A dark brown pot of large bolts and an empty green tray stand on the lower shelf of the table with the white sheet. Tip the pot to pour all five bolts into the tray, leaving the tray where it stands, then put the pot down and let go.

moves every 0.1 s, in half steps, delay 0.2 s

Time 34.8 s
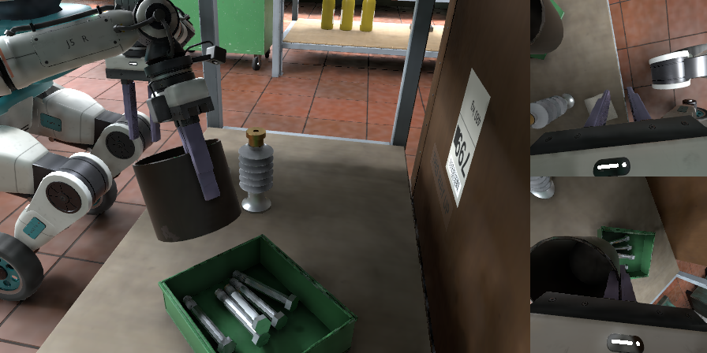C532 R478599387526593472548463421002e394547372 L435608455498598482403502523040e440570537

R467562546528498523500e507518513
R471570539526498523500
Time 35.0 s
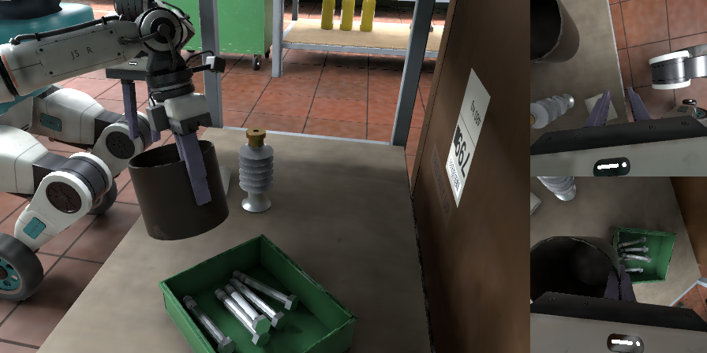C532 R473606393518597483552476418002e394548373 L435608455498598482403502523040e440570537

R477578533523498520500
R486576519
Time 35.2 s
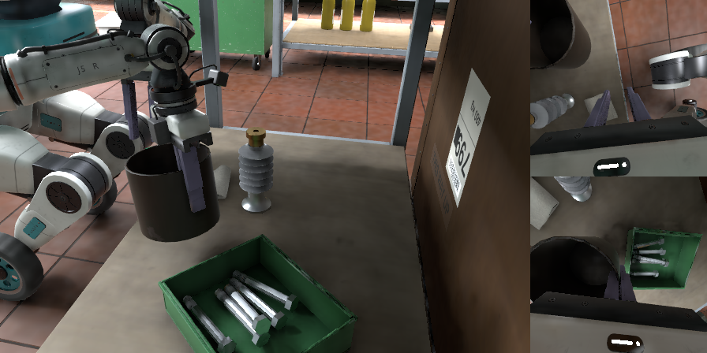C532 R470614398509599493554489417002e394550374 L435608455498598482403502523040e440570537

R496566507505500504500
R498550499
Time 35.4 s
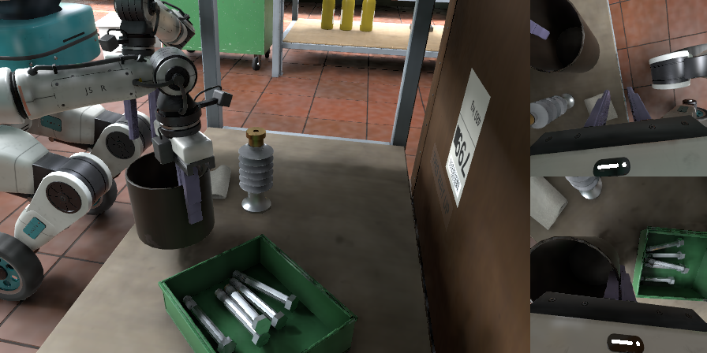C532 R468623401503600501555499417002e395554376 L435608455498598483403502523040e440570537

R500534500
R500522500
